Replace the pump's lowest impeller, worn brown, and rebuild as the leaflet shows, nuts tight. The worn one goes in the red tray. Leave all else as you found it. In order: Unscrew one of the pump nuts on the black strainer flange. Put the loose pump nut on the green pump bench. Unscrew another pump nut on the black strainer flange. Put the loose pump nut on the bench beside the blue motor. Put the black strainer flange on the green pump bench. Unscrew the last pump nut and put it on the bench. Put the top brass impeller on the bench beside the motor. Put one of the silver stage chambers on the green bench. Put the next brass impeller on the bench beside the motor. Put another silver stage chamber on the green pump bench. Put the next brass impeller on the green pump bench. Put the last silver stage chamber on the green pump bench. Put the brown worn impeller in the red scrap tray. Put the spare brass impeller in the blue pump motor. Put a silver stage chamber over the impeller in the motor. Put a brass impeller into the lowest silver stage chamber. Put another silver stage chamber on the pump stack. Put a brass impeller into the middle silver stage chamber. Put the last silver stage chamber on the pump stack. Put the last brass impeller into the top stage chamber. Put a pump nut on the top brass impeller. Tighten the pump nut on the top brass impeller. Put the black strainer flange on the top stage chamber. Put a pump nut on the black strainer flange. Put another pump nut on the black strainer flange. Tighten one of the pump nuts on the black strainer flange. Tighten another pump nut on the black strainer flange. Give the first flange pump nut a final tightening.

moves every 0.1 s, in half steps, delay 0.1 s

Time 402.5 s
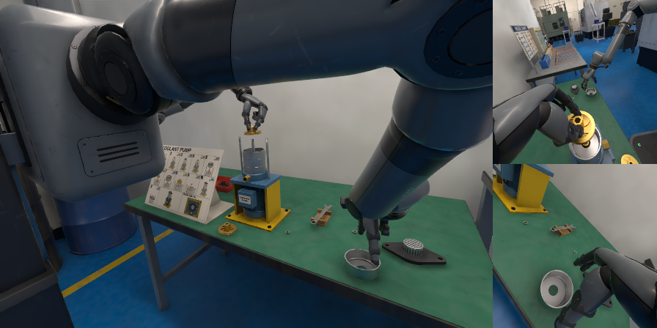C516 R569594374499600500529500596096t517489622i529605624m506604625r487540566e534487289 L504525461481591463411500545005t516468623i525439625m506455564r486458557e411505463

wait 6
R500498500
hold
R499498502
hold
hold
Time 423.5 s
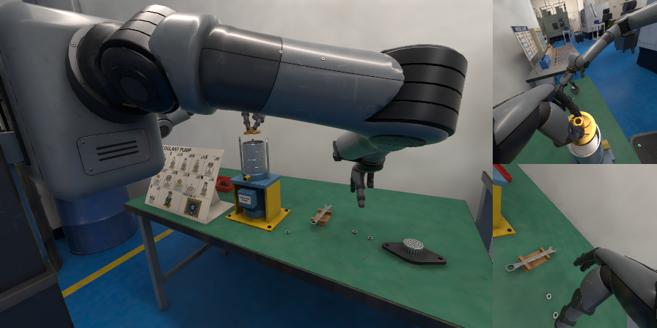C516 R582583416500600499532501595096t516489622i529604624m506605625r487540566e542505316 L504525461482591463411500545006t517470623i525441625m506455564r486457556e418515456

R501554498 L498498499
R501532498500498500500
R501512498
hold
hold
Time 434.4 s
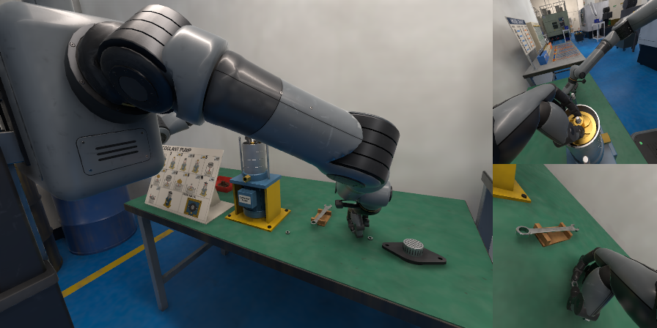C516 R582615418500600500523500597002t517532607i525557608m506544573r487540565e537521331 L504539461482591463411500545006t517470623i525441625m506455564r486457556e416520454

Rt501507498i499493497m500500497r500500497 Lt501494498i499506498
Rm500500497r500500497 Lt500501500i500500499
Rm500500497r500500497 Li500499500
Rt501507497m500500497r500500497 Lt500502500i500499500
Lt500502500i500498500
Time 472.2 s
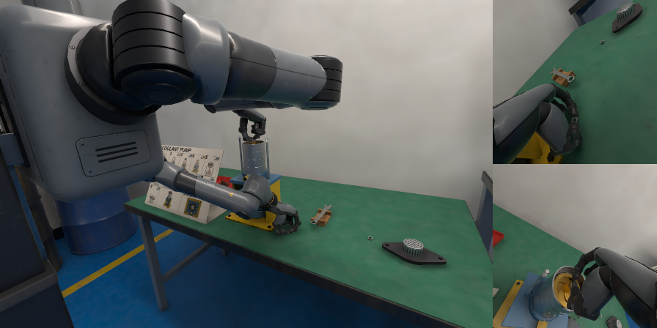C516 R503539460501600500571500571003t517533607i525560608m506545564r486542557e534496368 L526614424500600500415501447001t517467607i525443609m506455563r486458557e418545427

R505502503499384502500
R501502506501392503500t500501500e521478450
R500498504501400503500
R500496504501404503500e503474495
R500498504501406503500i500501501m500499503r500499502
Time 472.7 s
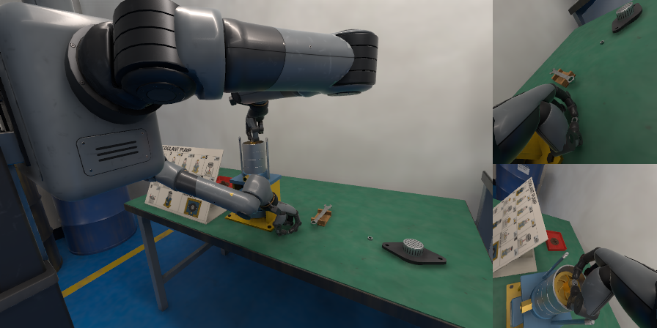C516 R504539461501600499478501598003t518533607i525560608m506545564r486542557e541490354 L526614424500600500415500447001t517467607i525443609m506455563r486458557e418544427

R498498503501406503500t500504501m500499511r500498510
R496498502499406502500
R496498502499414502500t500501499i500498499r500499506
R496498502501448503500t501503498i500495498m500501500r500500499
Rt500502498i500496498m500500497r500500497
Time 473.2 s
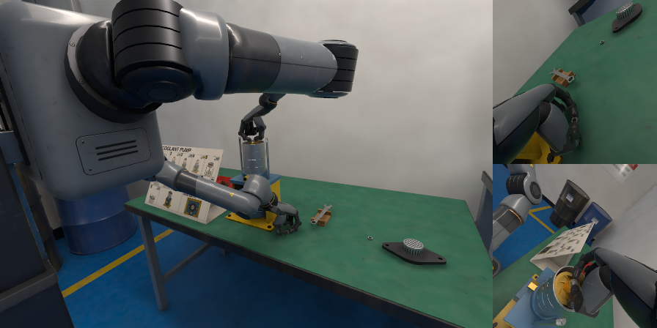C516 R503539461501600500414500552001t518535608i525560608m506544574r487540566e537491363 L526614424500600500415500447001t517467607i525443609m506455563r486458557e419544427

R498500499500500500500r500500497
R500500500498512499500m500500497r500500497
R502502501498548499500t501503499m500500497r500501498
R504502500501582498500t501504498i500497499r500501498e527478444 Lt502494498i499508496
R504502498503592499500t501505498m500500498r500501498
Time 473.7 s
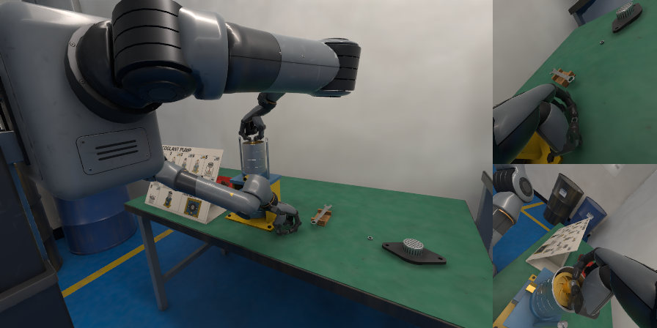C516 R504539462501600499427501569000t517535607i525559608m506544569r487541561e538490362 L526614424500600500415500447001t517467607i525443609m506455563r486458557e419544427

R502504497502592501500t501505498i500496498m500500498r500501498e515490464
R501504498502592501500t501506498i499495498m500500497r500501498
R501504498501596498500i499494498r500501498
R501504498501600498500t502507497i500494497m500501498
R501504498503608499500m500501498r500500498
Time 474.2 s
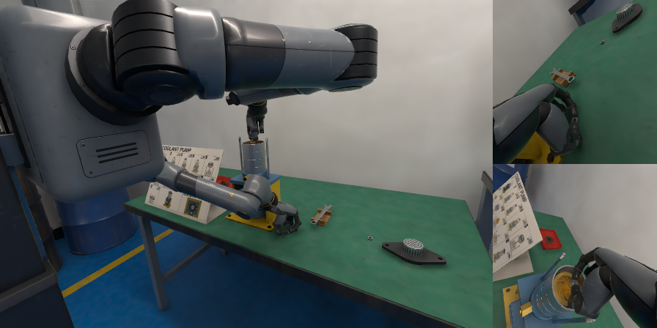C516 R504538461501600499507501600000t517535607i525559608m506544566r487542558e542488354 L526614424500600500415500447001t518467607i525444609m506455563r486458557e418545427

R501504498503614499500
R501502498501616498500
R500502500501614498500t501506498m500500499
R500502500499580497500t500503499i500498499
R502502501t501500500i500501500m500500501
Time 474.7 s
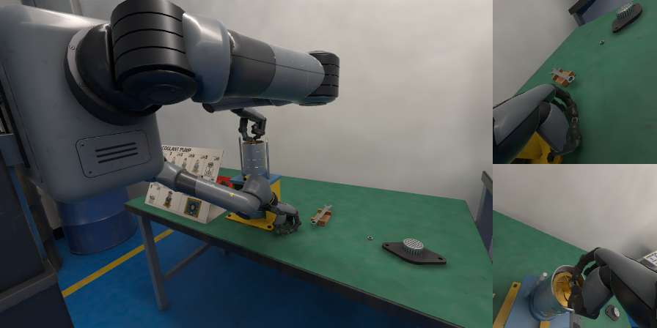C516 R503539460500600501588500547000t517535607i525559608m506545564r487542557e533494370 L526614424500600500415501447001t518467607i525444609m506455563r486458557e418545427

R505502503498470499500t500499500i500502500m500500501e515488479
R507502504497414501500t501499500
R508504502497388501500
R505504503499382502500e541482422
R504502505499386502500
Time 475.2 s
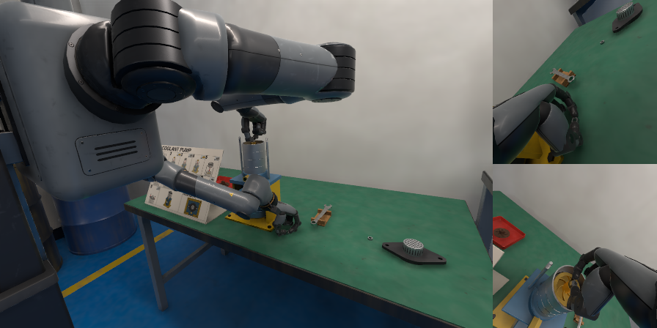C516 R503539460500600499550501587003t517533607i525560608m506545565r487542557e537492363 L526614424500600500415500447001t518467607i525444609m506455563r486458557e418544427

R501500506499394502500e518472455
R500498504501400503500
R501498503501406503500
R500498504501410503500i500500501m500499506r500499505
R500498504499410502500t500502500i500499500m500499510r500498510
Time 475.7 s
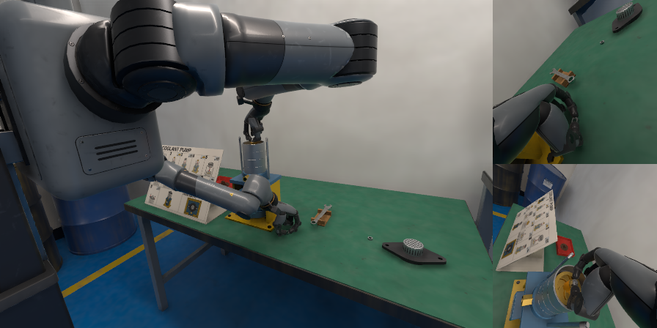C516 R504539461501600499459501591003t517533607i525561608m506545565r487542557e541486354 L526614424500600500415500447001t518468607i525444609m506455563r486458557e419544427

R497498505499406502500t501505498i500496498m500499507r500499507e476534551
R496498502501414503500t501507497i500494496m500500499r500501500
R496498500501450503500i500495498m500500497r500500497
R497498501t501506498i500495498m500500497r500500497
Rm500500497r500500497
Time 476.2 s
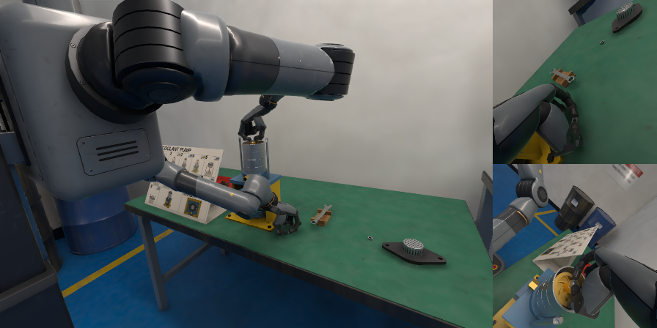C516 R503539462500600501413500549000t517535607i525559608m506544570r487541562e536492364 L526614424500600500415500447002t518468607i525444609m506455563r486458557e418544427

Rt501507498i500495498
R500502500500512500500t501507497m500500497r500500497
R502502501498548499500m500500497r500501497
R504504500498582499500m500500497
R506504499501596498500m500501498
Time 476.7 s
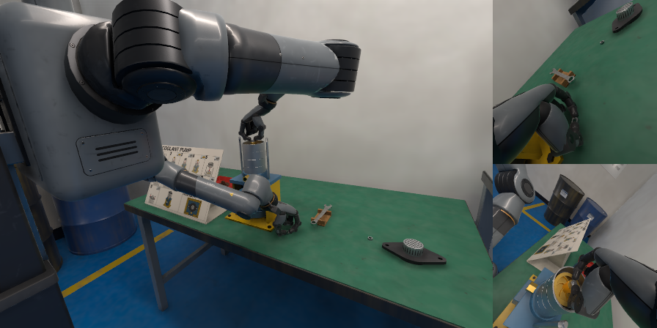C516 R503539461501600499427501568000t517535607i525559608m506544566r487542558e538491362 L526614424500600500415500447002t518468607i525444609m506455563r486458557e419544427

R504504498503594499500m500501498r500501499e516498458
R503504499502592501500
R503504499502596501500
R503504499501598498500
R503504499501606498500
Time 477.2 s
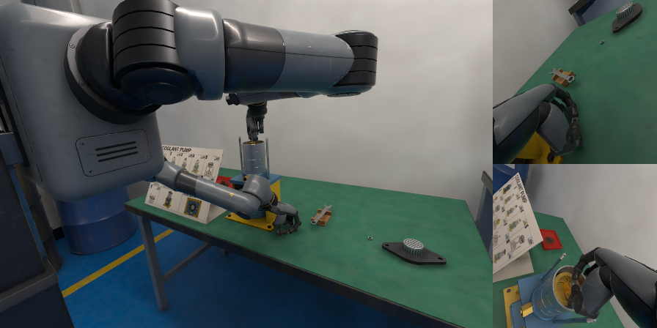C516 R504538460500600500506500600000t517535607i525559608m506545563r486543556e541490354 L526614424500600500415500447002t518468607i525444609m506455563r486458557e418545427

R503504499501614498500
R503504499501618498500
R503502499501616498500t501506498
R503502499499580497500t501503499i500498499e458512561
R504502500499532497500t501500500i500501500
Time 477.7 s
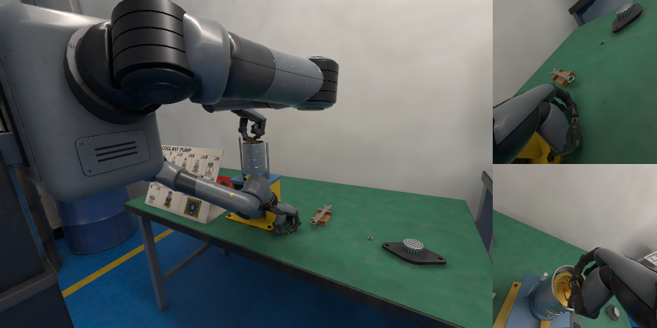C516 R503539460499600501588500547000t517535607i525559608m506545563r486543556e533496370 L526614424500600500415500447002t518468607i525444609m506455563r486458557e419545427

R506502501498470499500t500499500i500502500
R507504504498416499500t500499500e542486439
R508504502497388501500t500499500i500501500e549482420
R506504501497382501500e542482420
R504502505499386502500
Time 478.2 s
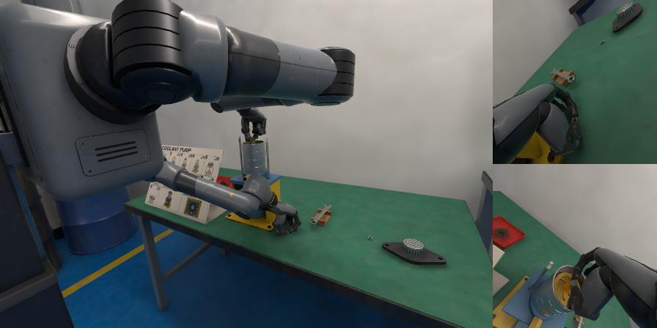C516 R503539460500600499550501587003t517533607i525560608m506545563r486543556e537494363 L526614424500600500415500447002t518468607i525444609m506455563r486458557e418545427

R501500506501394503500e519474458
R500500504501400503500
R502498504502406501500
R501496503501410503500i500500501m500499505r500498505
R498498503499410502500t500501500m500499512r500497510
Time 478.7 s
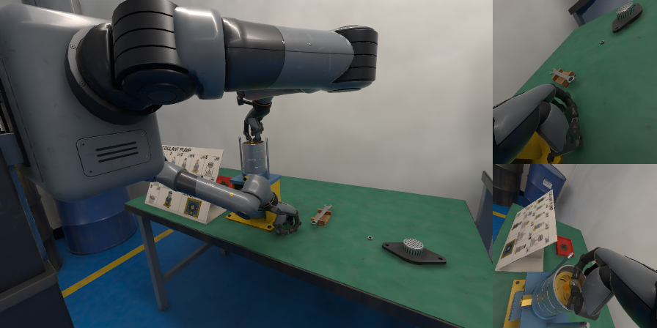C516 R504539461501600500459501591003t517533607i525561608m506545563r486543557e541489354 L526614424500600500415500447002t518468607i525444609m506455563r486458557e418545427

R497496505499406502500t501504499i500497499m500499509r500498508e475528553
R496496502499416502500t501507498i499494497m500500502r500500501
R497500501499452502500t501508497i499493496m500500497r500500497
Rr500500497
R500500500500500500500m500500497r500500497
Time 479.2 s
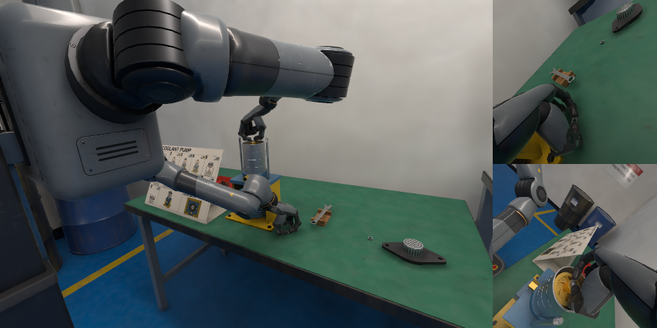C516 R503539462501600500413500549000t517535607i525559608m506543570r487540562e536493365 L526614424500600500415500447002t518468607i525444609m506455563r486458557e419544427

R500502500500514500500m500500497
R502502501500552500500t501504499i500497499m500500497r500500497
R504504500500584500500m500500497r500501497
R504504500500592500500t501505498i500496498m500500497
R503504499501590498500m500501498e515482464
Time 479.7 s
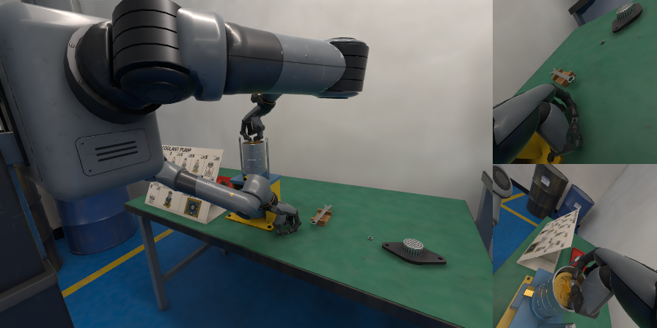C516 R504539461501600500442501581000t517535607i525559608m506543566r487541558e540491358 L526614424500600500415500447002t518468607i525444609m506455563r486458557e419544427

R503504499503590499500t501506497i500495497m500501498r500501499
R504504498503594499500t501507497i500494497
R504504498503600499500m500501499r500501499
R503504499501608498500e483512543
R503504499501614498500
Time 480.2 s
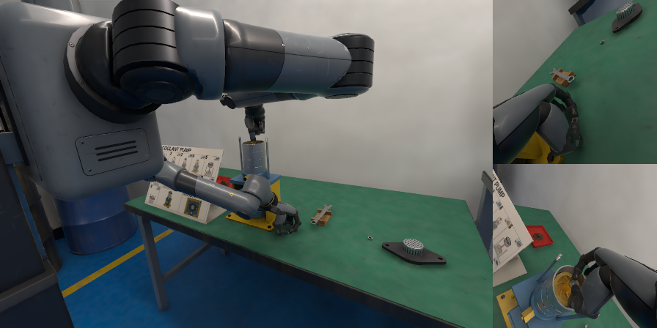C516 R504539460500600500526500597000t517535607i525559608m506545563r486543557e541491355 L526614424500600500415500447002t518468607i525444609m506455563r486458557e419544427

R503504499501618498500
R503502499501614498500t501506498i500495498e450516582
R503502499501580498500t501503499i500498499
Rt501500500i500501500
R506504501498470499500t500499500i500502500
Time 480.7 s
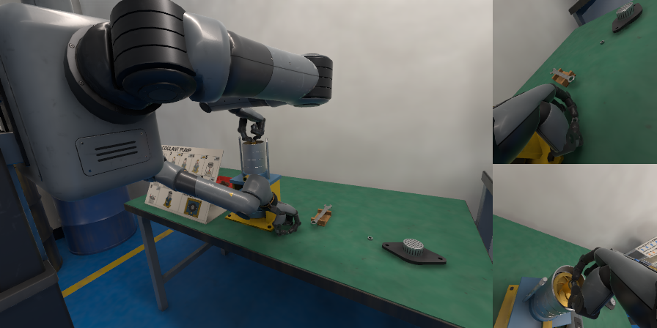C516 R503539460500600501591500541000t517535607i525558608m506545563r486543556e531495372 L526614424500600500415500447002t518468607i525444609m506455563r486458557e418544427

R507504504497414501500t500499500e541482441
R508504502497388501500t500499500e550482415
R506504501499382502500e541488417
R504502505499386502500
R501502506500394500500e518472459 Lt500494498
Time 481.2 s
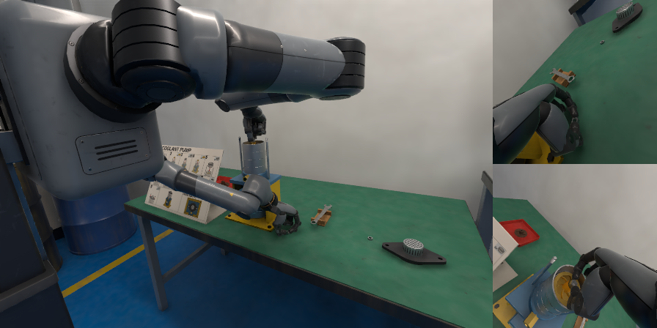C516 R504539460500600499530501595003t517533607i525560608m506545563r486543556e539491359 L526614424500600500415500447002t518468607i525444609m506455563r486458557e419544427

R501498506502400501500
R501498503501406503500
R501498503501410503500m500499505r500498505
R500498504499410502500t500502500i500499500m500499511r500498510
R497496505499406502500t501505498i500496498m500499508r500498507e475530555
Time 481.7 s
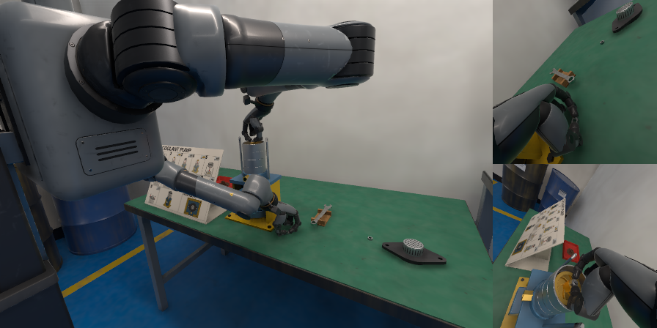C516 R504539461501600500445501583003t517533607i525561609m506544566r487541559e541487355 L526614424500600500415500447002t517468607i525444609m506455563r486458557e419544427

R494496501501416503500t501507497i499493497m500500501r500500501
R496500500501450503500r500500497
Rt501507498m500500497
Rm500500497r500500497
R500500500t501507497i499495497m500500497
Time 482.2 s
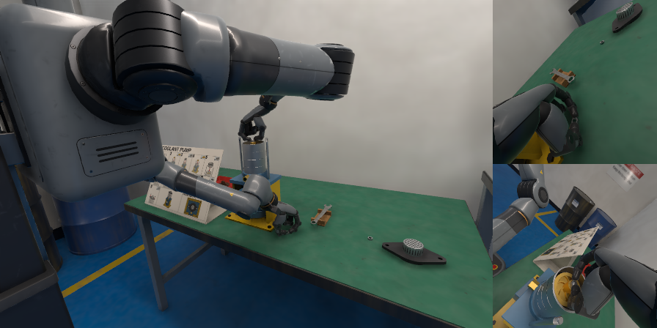C516 R503539461500600501412500548000t517535607i525558608m506544569r487540562e536492365 L526614424500600500415500447002t517468607i525444609m506455563r486458557e418545427

R500502500498512499500t502509496i500493496m500500497r500500497
R502502501498550499500i499492496r500501498
R504502500500584500500t502511495
R506504499501594498500i499491495r500501500
R506504499501592498500t502512495i499490495e514502462
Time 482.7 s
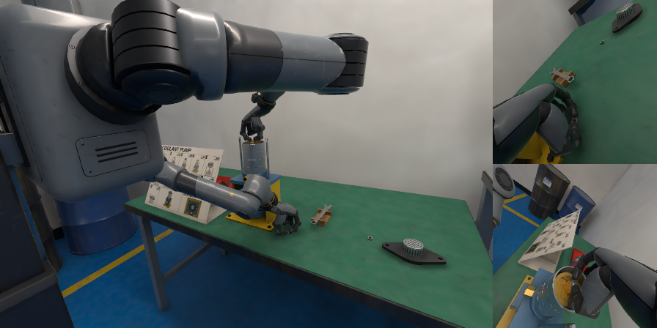C516 R503539461501600500441501580000t517535607i525559608m506544566r487541558e540490358 L526614424500600500415500447002t517468607i525444609m506455563r486458557e418545427

R504504500502594501500t502512494i499489494
R506504499502598501500
R504504498501602498500t503513493i499488493
R504504498501610498500
R504504498503616499500t503514492i499487492
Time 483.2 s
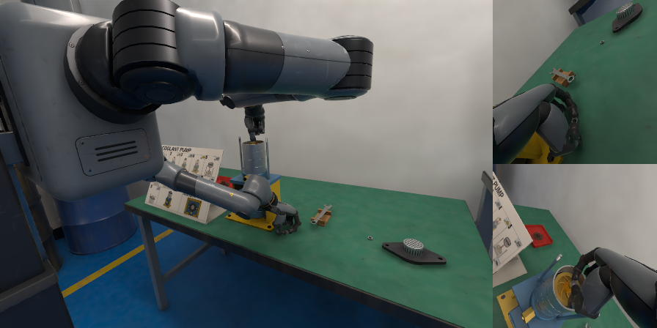C516 R503539460500600499527501596000t517535607i525559608m506544566r487542559e541492355 L526614424500600500415500447002t517468607i525444609m506455563r486458557e418544427

R503504499501618498500
R503504499499614497500t502513494i499489494m500501499r500501499e449514584 Lt502493498
R503502499499576497500t501505498i500496498m500500499r500500499
R504502500499526497500t501500500i500501500m500499500r500499500
R506504501498462499500t501499500m500499501r500499501
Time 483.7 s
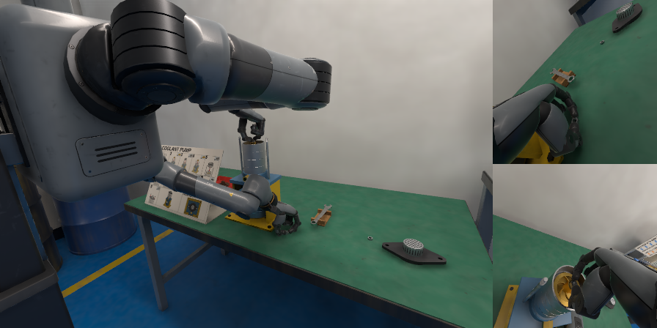C516 R503539460500600500591500541000t516535607i525558609m506544565r487542558e531496373 L526614424500600500415500447002t517468607i525444609m506455563r486458557e418545427

R508504502497410501500t501498500i500503500
R508504502497386501500i500502500e550484415
R507504504499382502500e540480424
R504502505499388502500e529478438
R501500503499394502500
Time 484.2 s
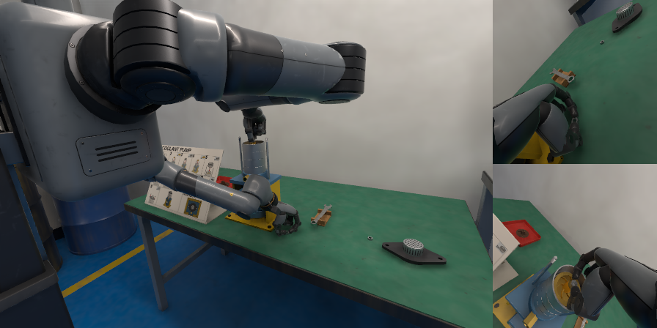C516 R504539460501600499528501596003t517533607i525561608m506543566r487541559e539493358 L526614424500600500415500447002t517468607i525444609m506455563r486458557e418544427

R501498503499400502500e509470482
R501498506501408503500
R500498504501410503500t500502500i500501500m500500508r500499508
R498498503501408503500t500505500m500500509
R497496505499406502500e474532554
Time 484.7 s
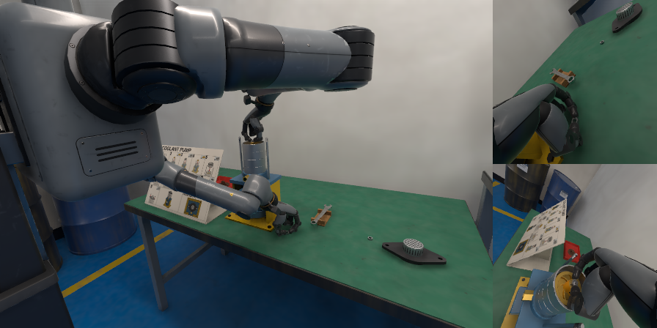C516 R504539461501600500443501582002t517533607i525561608m506543570r487540563e541488356 L526614424500600500415500447002t517468607i525444609m506455563r486458557e418544427

R496496502499418502500t501504498i500495498m500501502r500500501
R494500501501454503500t501503498m500500498r500500498
Rt501502498i500497499r500500497
R498500499500496500500m500500497
hold
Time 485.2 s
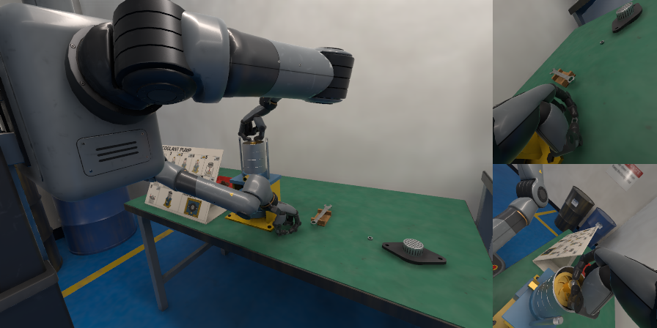C516 R503539462500600501413500549000t517535607i525559608m506543572r487540564e536493365 L526614424500600500415500447002t517468607i525444609m506455563r486458557e418545427

Rt501504499i500498500
R499502502500502500500i500497499m500500499r500501499
R499504502500506500500t501506498i500496499
R500504500500506500500t501507497i500496498m500500499
R500504500498504499500m500500499r500500499
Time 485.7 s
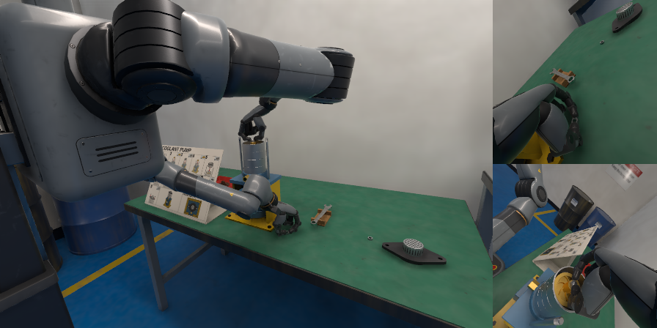C516 R503539461500600501414500550000t517535607i525558608m506544570r487541563e536493365 L526614424500600500415500447002t517468607i525444609m506455563r486458557e418545427

Rt502508497i500494497m500500499
Rt502509497m500500499r500500498
Rt502509496m500500499
Rt502510496i499493497m500500499
R499506502
Rt502511495i499492495m500500499r500500499
hold
R499506502500506500500t502512495i499490495m500500498
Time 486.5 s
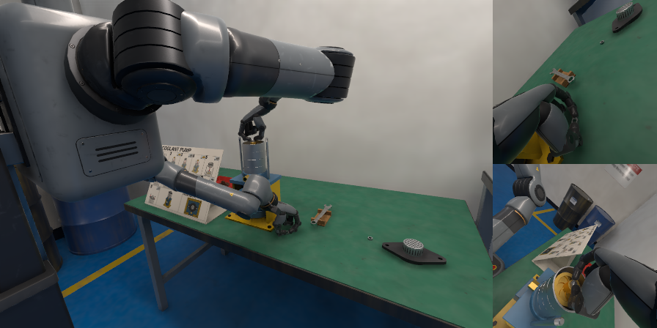C516 R503539461501600500414501551000t517535607i525559608m506544568r487541560e536493364 L526614424500600500415500447002t517468607i525444609m506455563r486458557e418545427

R502506501500520500500
R502506501500534500500t503513494i499490494r500501499
R502506501500538500500
R502506501500538500500t503514493i499488493m500501499r500501499
R502506501500538500500
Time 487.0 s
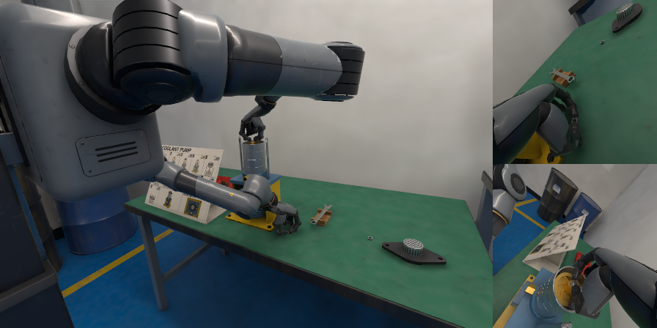C516 R503539461501600500429500570000t516535607i525559608m506544567r487542559e539492360 L526614424500600500415500447002t517468607i525444609m506455563r486458557e418545427

R503506502500540500500t504516492i499487492m500501499r500500499
R504508500500540500500
R504508500500538500500
R504508500500538500500t504517491i499486491m500500499r500500499
R503508502500534500500
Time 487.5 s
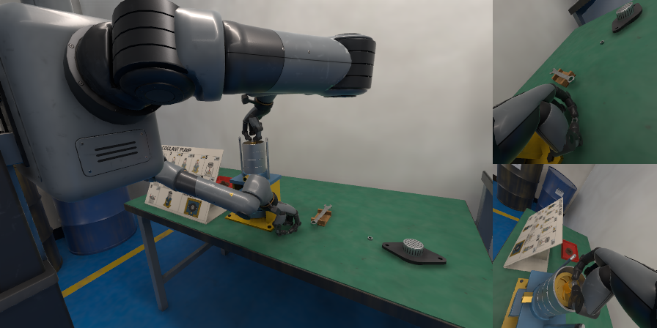C516 R503539461501600500458500591000t516535607i525559608m506545565r487542558e541491355 L526614424500600500415500447002t517468607i525444609m506455563r486458557e418545427

R503508502500520500500
hold
hold
R505508503500512500500
R506508501500524500500t505518490i499485490m500500499r500501499
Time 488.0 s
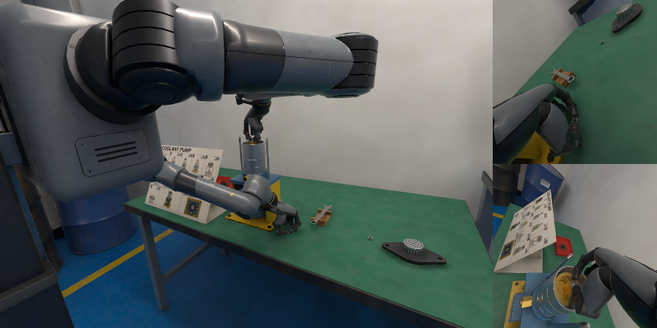C516 R503539461501600500470500595000t515535607i525559608m506545565r487542557e541491354 L526614424500600500415500447002t517468607i525444609m506455563r486458557e418545427

R506508501500528500500
R506508501500528500500
R506508501500518500500
hold
hold
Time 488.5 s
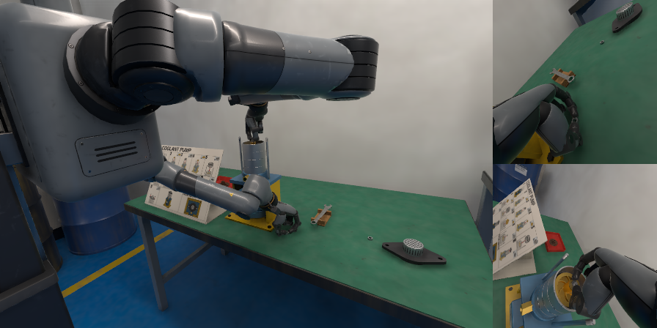C516 R503539461500600501489499599000t515535607i525559608m506545564r486543556e541492353 L526614424500600500415501447001t517468607i525444609m506455563r486458557e418545427

R502502501500500500500
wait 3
Rt506515492i499487492
Rt503507497i500494497
Rt500499500i500501500
hold
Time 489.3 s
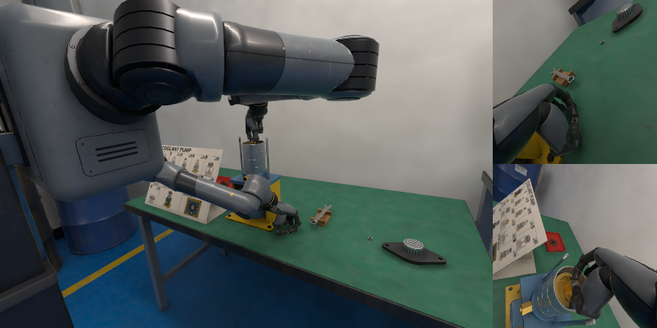C516 R503539461500600501488499599000t515535607i525559608m506545564r486543556e541492353 L526614424500600500415500447002t517468607i525444609m506455563r486458557e418545427

Rt500498500i500502500
Rt500497500i500503500
R501500503t500496500i500503500
Rt501496500m500499504r500498504
Rt502497500m500499507r500497506
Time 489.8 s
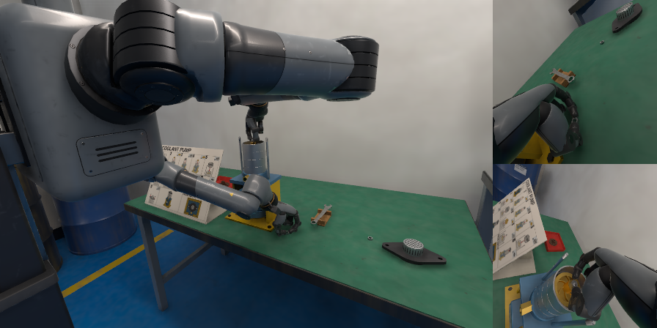C516 R503539461500600501489499599005t515532607i525562608m506545564r486543556e541492353 L526614424500600500415500447002t517468607i525444609m506455563r486458557e418545427

R500500500m500498508r500497507
Rm500500506r500499506
R503502499m500500504r500500504
R504504500500502500500m500501503
R504504500r500500501
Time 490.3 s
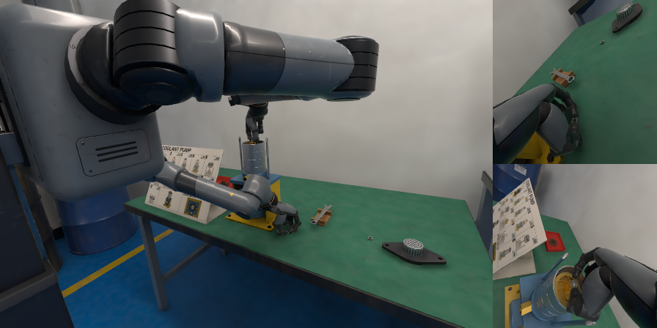C516 R504539461500600501489499599007t517530607i525563608m506543573r487540565e541492353 L526614424500600500415500447002t517468607i525444609m506455563r486458557e418545427

Rr500500501
R500488500
R500468500
R500456500
R504454498500502500500
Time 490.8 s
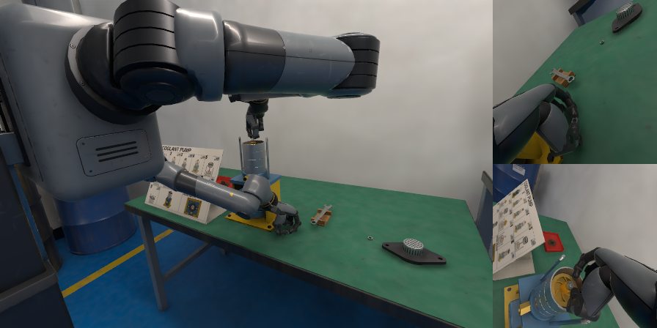C516 R504535461500600501490499599007t517529607i525563608m506544575r487540567e542491353 L526614424500600500415500447002t517468607i525444609m506455563r486458557e418545427

R526470481497506501500
R554486462499510502500
R572502448500512500500
R582514440500512500500e514488420
R583518438500512500500
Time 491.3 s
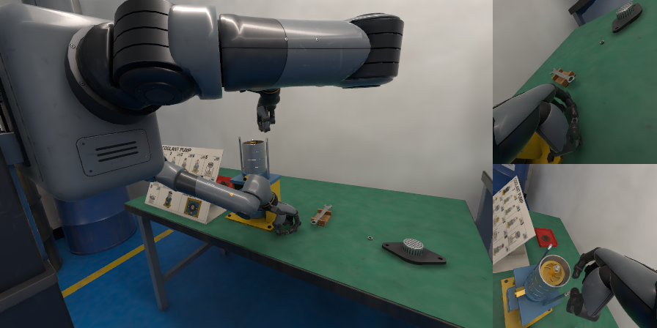C516 R516530452500600500497500600007t517530607i525563608m506544575r487540567e544488344 L526614424500600500415500447002t517468607i525444609m506455563r486458557e418545427

R583520438500514500500
R584520439500514500500
R585520437497512501500
R585520437499512502500
R585520437500514500500
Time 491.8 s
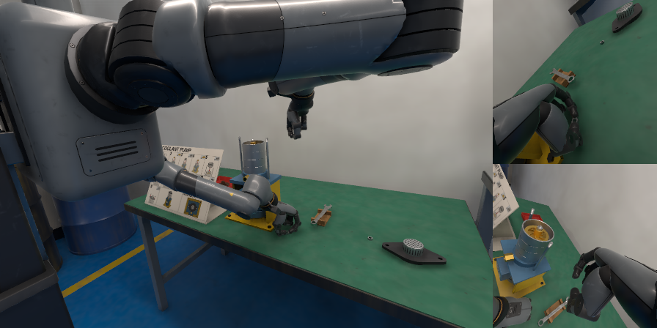C516 R539535435500600500509500600007t517530607i525563608m506544575r487540567e545485323 L526614424500600500415500447002t517468607i525444609m506455563r486458557e418544427

R584520436500514500500
R583518438500514500500e486476454
R584520439498514499500e486474458
R584518439498512499500
R584520436499512502500
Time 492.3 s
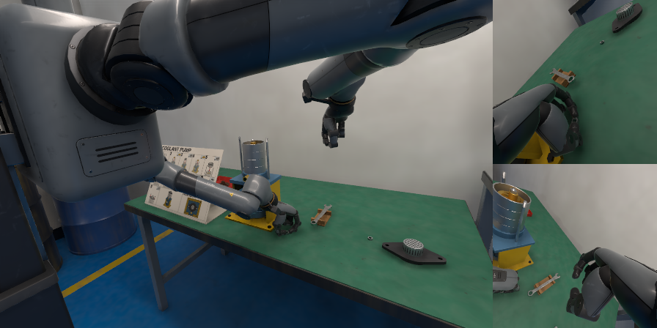C516 R562541418501600500522500598007t517530607i525563608m506544575r487540567e542479307 L526614424500600500415500447002t517468607i525444609m506455563r486458557e418545427

R584520436500512500500
R584520439500514500500
R584520439500514500500
R582526440500514500500
R579532440500514500500
